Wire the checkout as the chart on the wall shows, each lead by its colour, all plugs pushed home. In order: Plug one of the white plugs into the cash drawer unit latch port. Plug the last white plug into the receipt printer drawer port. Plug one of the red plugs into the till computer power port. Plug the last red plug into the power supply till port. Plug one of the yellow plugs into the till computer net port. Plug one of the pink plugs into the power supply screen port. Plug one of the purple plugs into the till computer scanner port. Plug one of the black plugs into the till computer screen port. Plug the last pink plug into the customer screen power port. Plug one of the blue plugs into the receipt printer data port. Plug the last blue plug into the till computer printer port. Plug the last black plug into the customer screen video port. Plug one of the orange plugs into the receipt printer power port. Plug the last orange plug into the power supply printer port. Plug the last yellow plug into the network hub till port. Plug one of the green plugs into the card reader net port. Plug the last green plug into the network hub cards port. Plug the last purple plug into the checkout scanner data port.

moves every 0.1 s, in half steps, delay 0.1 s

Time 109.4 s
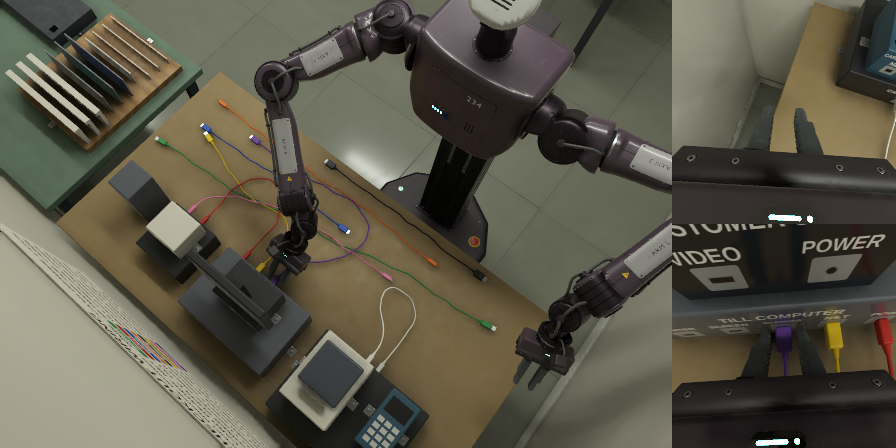C570 R453869342458578453424498565029e464774439 L600823267472576442410500544023e679737344

R518464521496500501500 L477506541500512500500
R524444543 L459512568500520500500
R523430565497502500500 L443518590500528500500
R505428581499506498500 L437522604500532500500
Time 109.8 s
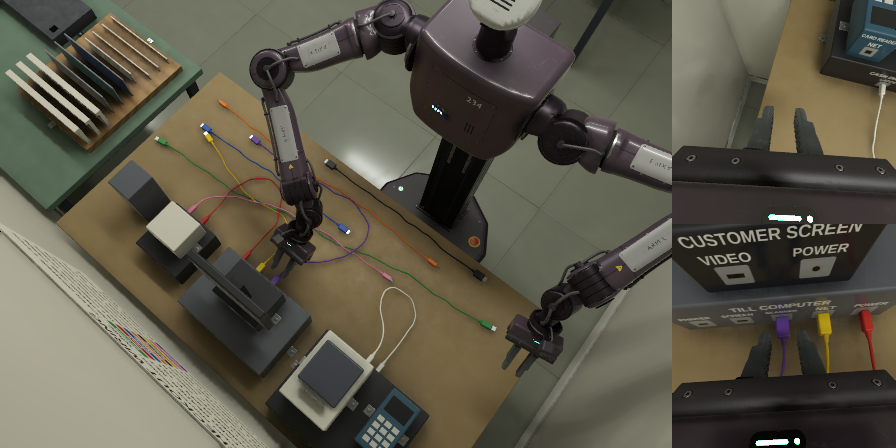C570 R457860348457576452424499566029e461771445 L593825277465577446416500554023e679736345

R477438592500508500500 L435522605500534500500
R456448595500508500500 L434522603500534500509
R447456597500510500500 L435522605500532500500
R443456598500510500500 L435522605500532500500
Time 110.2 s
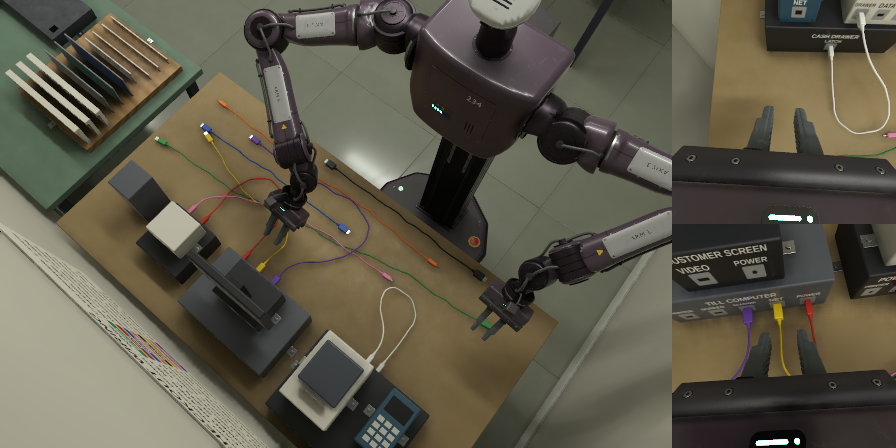C570 R451847368455576454428500570029e459763466 L579830300453577456432501574023e678738342

R444458600500510500500 L437522604500534500500
R445456598500510500500 L438524605501534502500
R446456596500510500500 L438524605501534502500
R446456596500512500500 L439524604500534500500
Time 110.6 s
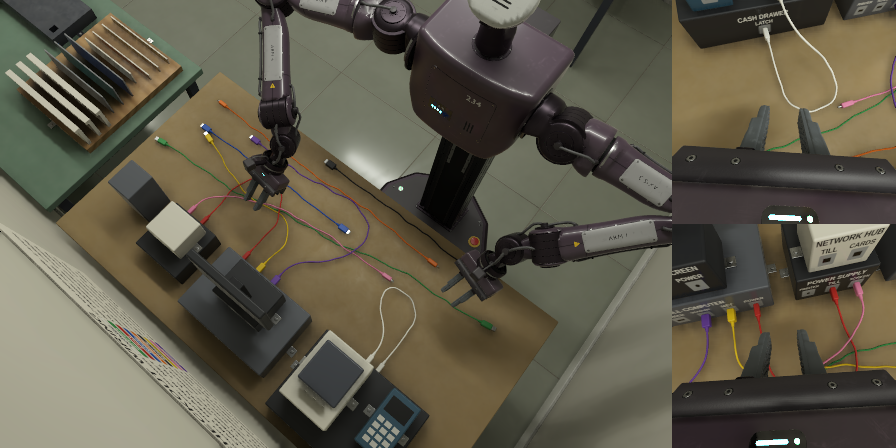C570 R438837390451576457434500575029e464757489 L564836323443577470454500589032e674749336

R446456596498512501500 L439522604500532500500
R446456596498510501500 L439522604500532500500
R447456597500510500500 L441522605500534500500e446590481
R453462586500508500500e549498550 L441524605501534502500e438588487
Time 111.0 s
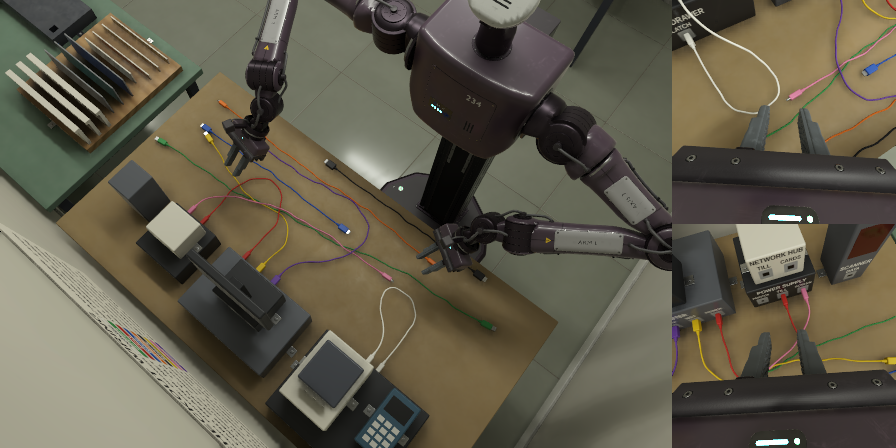C570 R426828411448575461441501580029e476753508 L549841346438577485478501597032e667768331

R466472559500506500500 L439522604501532502500e432588493
R482482534500504500500 L442524604500532500500e424586498
R493492514 L442524601500534500500
L444522603500534500500
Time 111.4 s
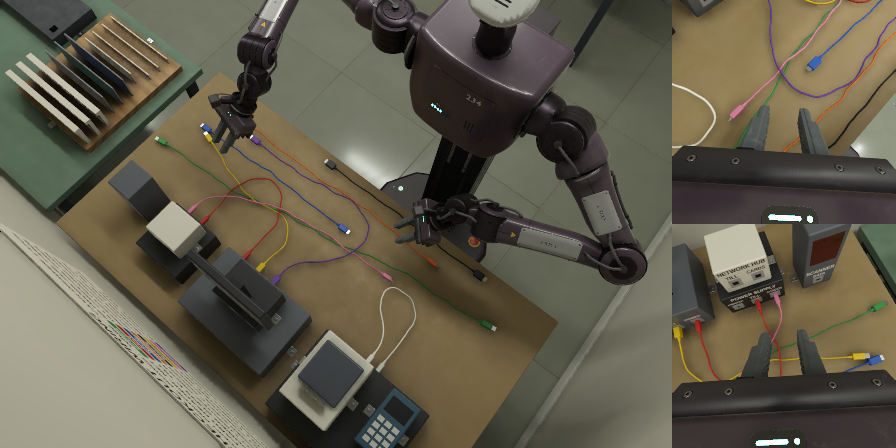C570 R419823423446576463444501583029e484752517 L535847369436577502503501600032e651787329

R503498500 L443522605500532500500
L443522605500532500500
L445522604501534502500
R503498500 L446522603503534500500
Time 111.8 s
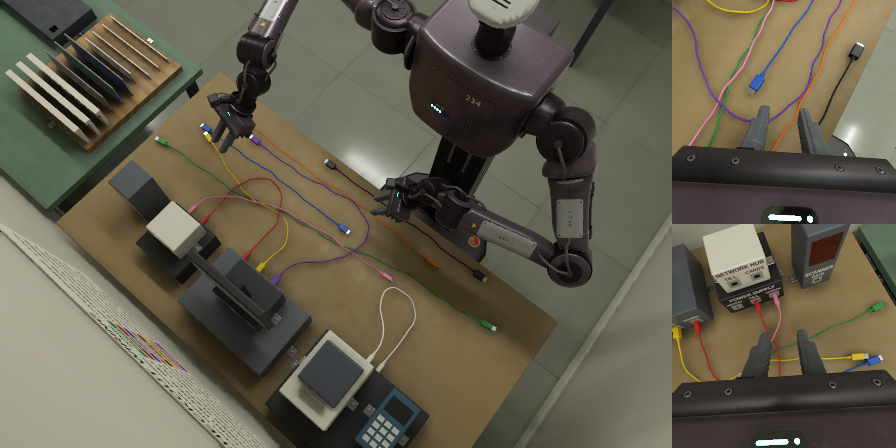C570 R419823423446576463444501583029e484752517 L521852393438577518528501596032e631803332

L445522601502532499500
L445522601500532500500
L447522603500532500500
L453518589500530500500e416514550
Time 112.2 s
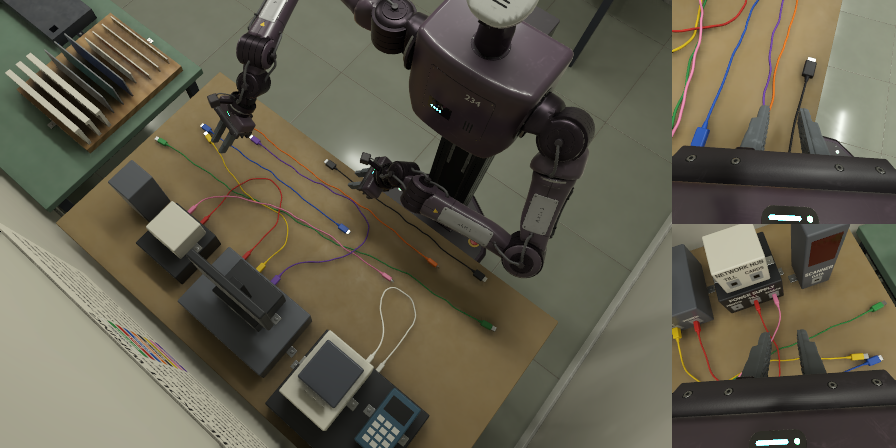C570 R418823422446576463444501583029e484752517 L508857415445577533552500586032e608811340

L467512566501522502500
L482506537501512502500
L496502514
hold
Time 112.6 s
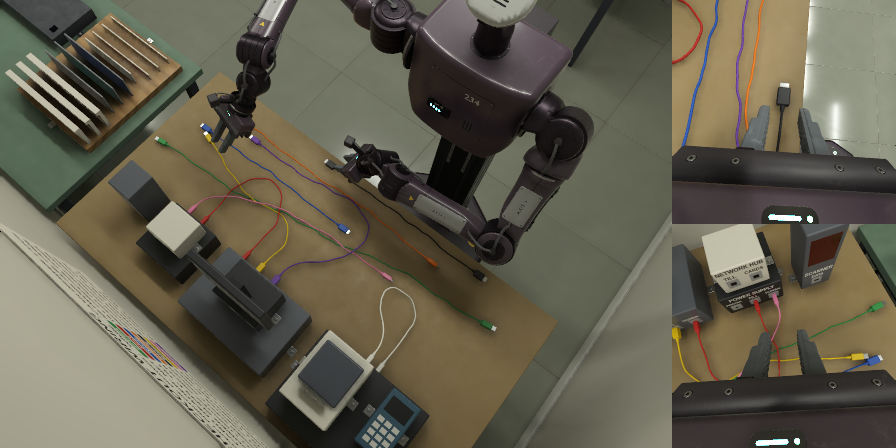C570 R418823423446576463444501583029e484752517 L501860428450577540563500577032e594813348

hold
hold
hold
hold
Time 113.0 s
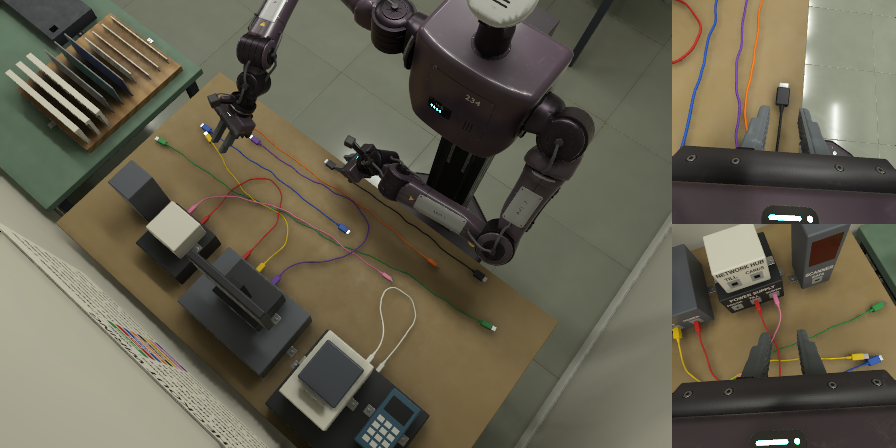C570 R419823422446576463444501583029e484752517 L501860428450577541563500577032e594813349

L503498497
hold
L503500497
hold
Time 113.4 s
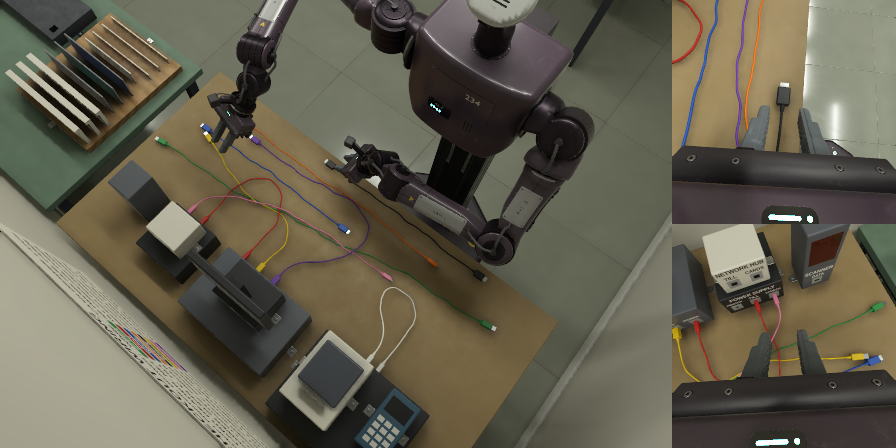C570 R419823422446576463444501583029e484752517 L501860428450577541563500577032e594813348

hold
L486518515
L470538526
L465544530500498500500
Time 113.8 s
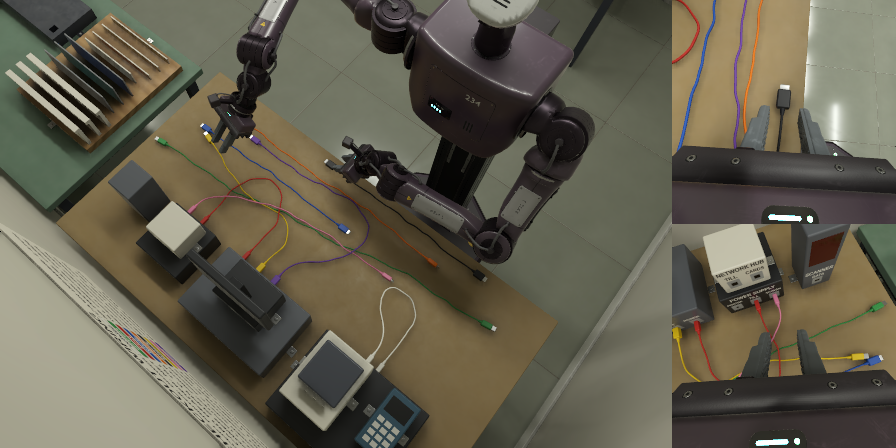C570 R419822422446576463444501583029e484752517 L499863430450577541563500577032e593813350

L468542528
L483534517
L500524506
L506514498
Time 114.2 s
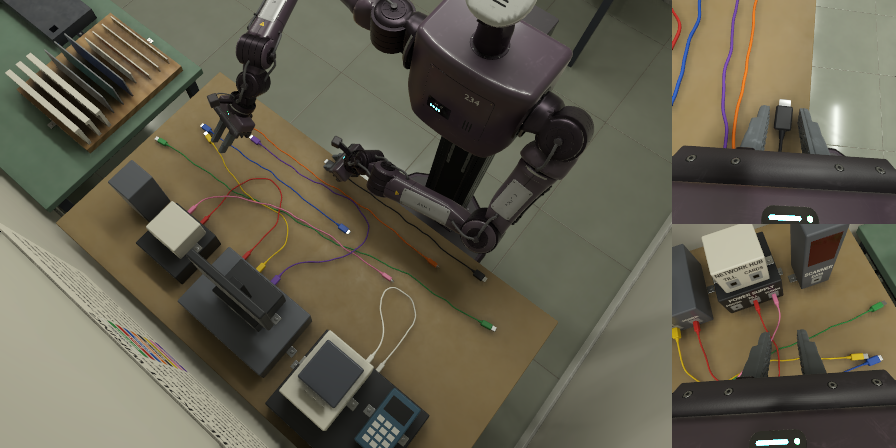C570 R418823423446576463444501583029e484752517 L492872434450577540563500578032e587813356

L504508499
L503504500
hold
hold
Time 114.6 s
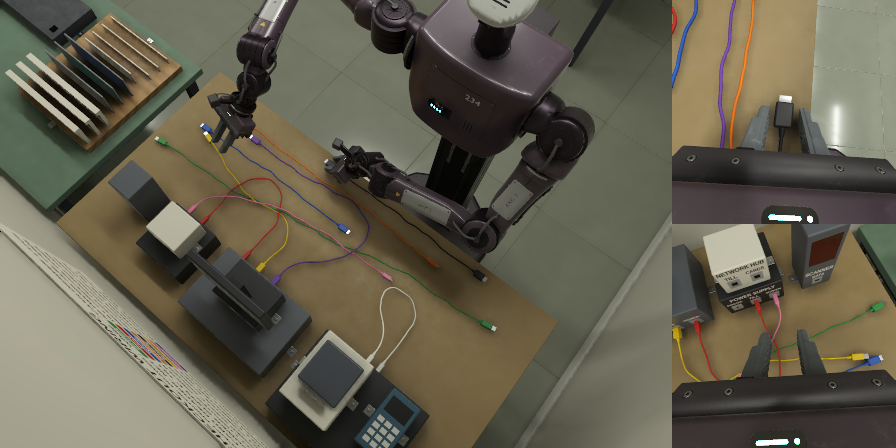C570 R419823422446576463444501583029e484752517 L493874434450577540563500578032e587814356

L503500500500500500468
hold
hold
hold
hold
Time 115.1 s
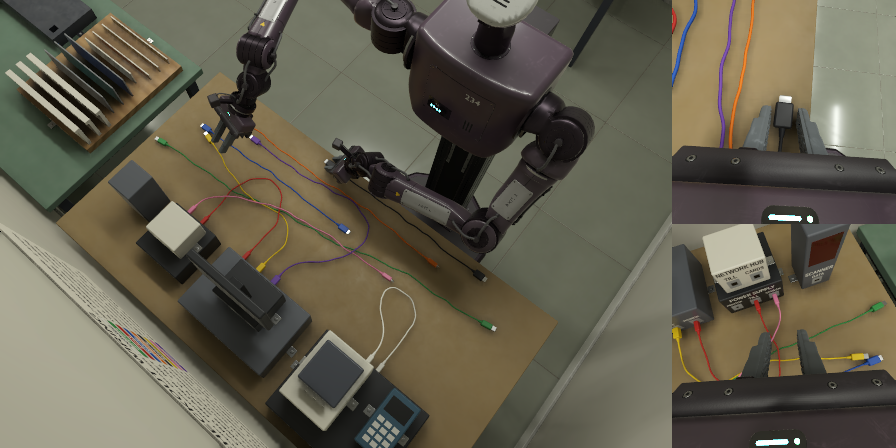C570 R419823422446576463444501583029e484752517 L493874434450577540563500578022e587814356

hold
hold
hold
L490474482500494500500
L477446464500488500500
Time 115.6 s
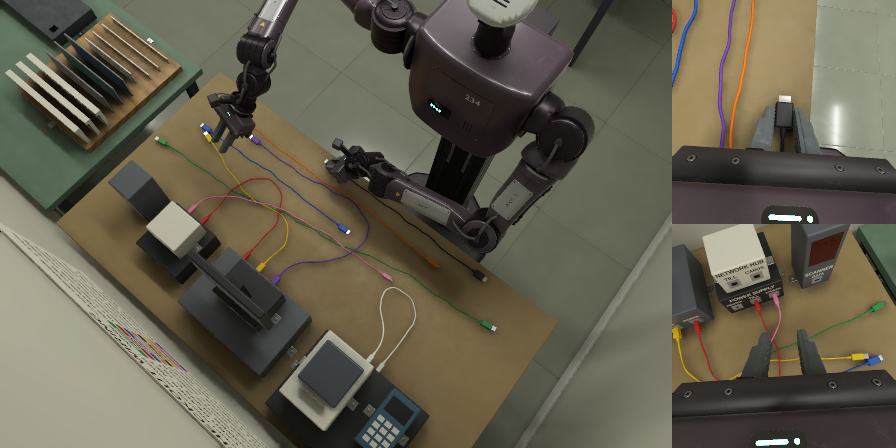C570 R419823423446576463444501583029e484752517 L493874434450577540562500578020e587814356

L465424448500484500500e494490490
L459414435500478500500e491490489
L460424418500466500500e495492486
L465446403500454500500e507496486
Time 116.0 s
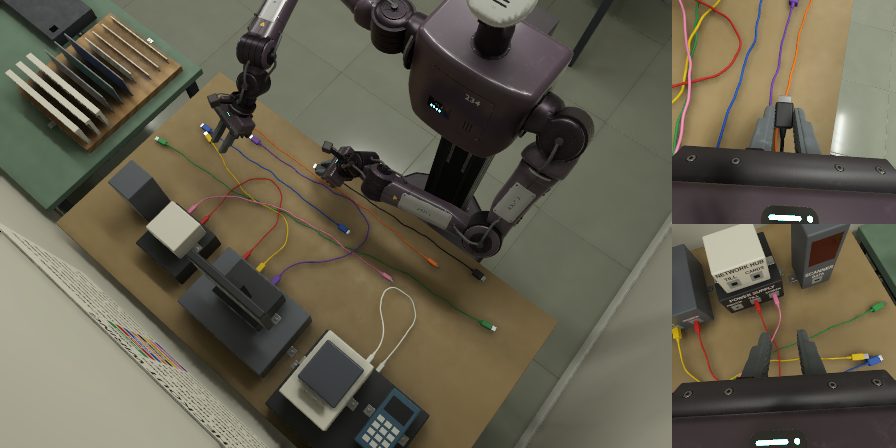C570 R419823422446576463444501583029e484752517 L484857421444577532549500587020e587812353

L476474396500448500500e517500485
L484498394498444501500e519500486
L489508393498442501500e518500487
L491510396498442501500e512498489
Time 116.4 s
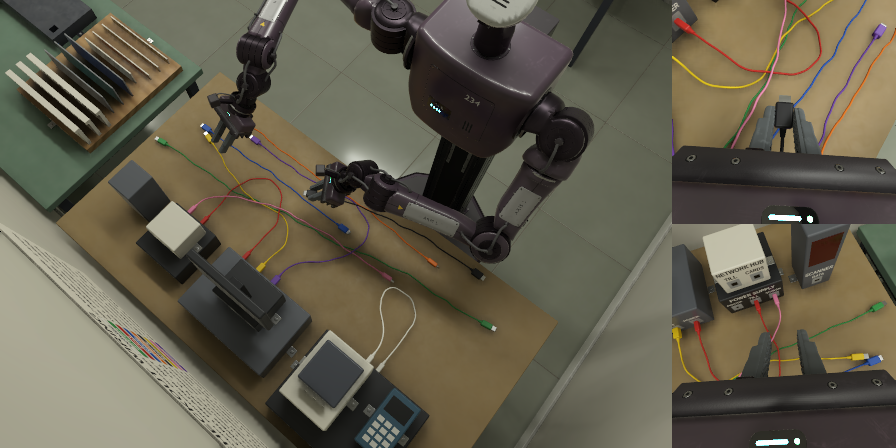C570 R419823422446576463444501583029e484752517 L479853397436577507511500599020e590812350

L493512395498442501500
L493512395500442500500
L493510395500442500500
L496510395498442501500
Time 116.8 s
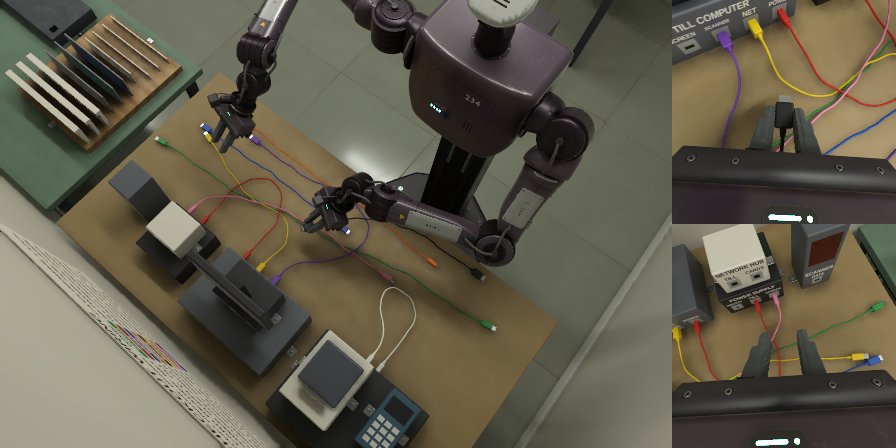C570 R419823422446576463444501583029e484752517 L477856373440577479466499594020e592811347

L496512395497444500500
L490518394499446498500
L475534399500458500500
L465548411498472501500
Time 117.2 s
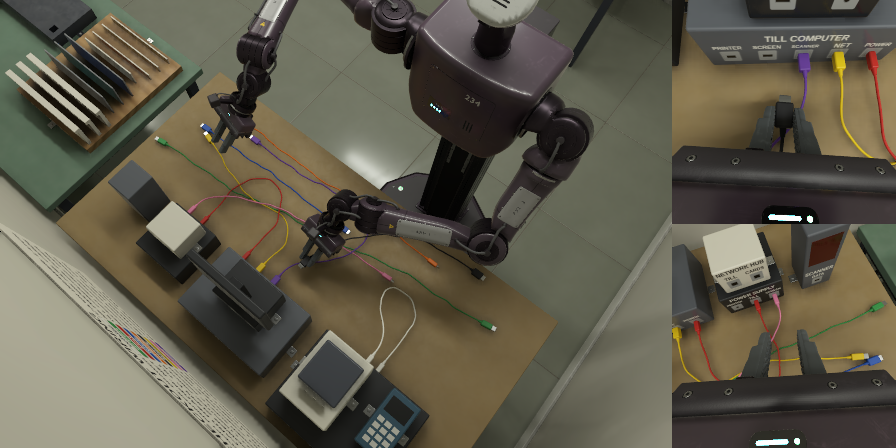C570 R419823422446576463444501583029e484752517 L474860350454577456431500572020e587809347

L469544437498486501500
L477530464
L488516486
hold
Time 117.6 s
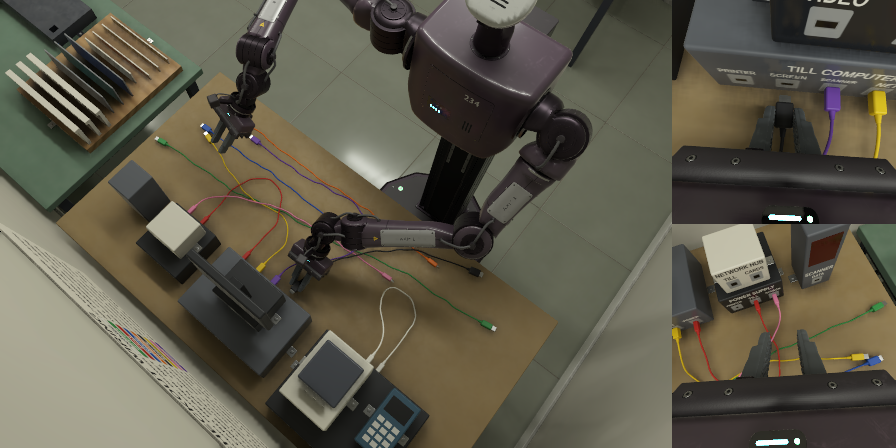C570 R418823422446576463444501583029e484752517 L468869337459577451424500565020e579805351

L504498502
hold
hold
L501498502
